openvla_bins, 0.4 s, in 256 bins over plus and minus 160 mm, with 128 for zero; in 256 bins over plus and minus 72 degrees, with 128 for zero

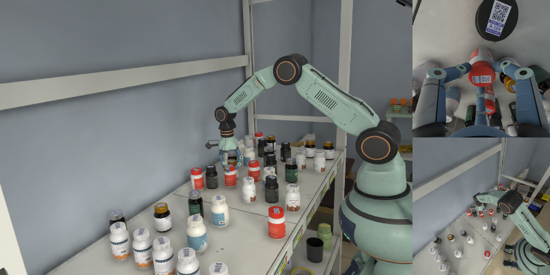R 107 136 1359, 9 96 27, 34 -28 90, 42, tips 0 -29 145, 26 15 146, -25 13 145. Base. Camera 601, -8 -96 -27

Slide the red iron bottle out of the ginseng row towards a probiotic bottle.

129 131 129 128 128 128 49 128 128 128 129 127 128 128 128 128 128 128 128
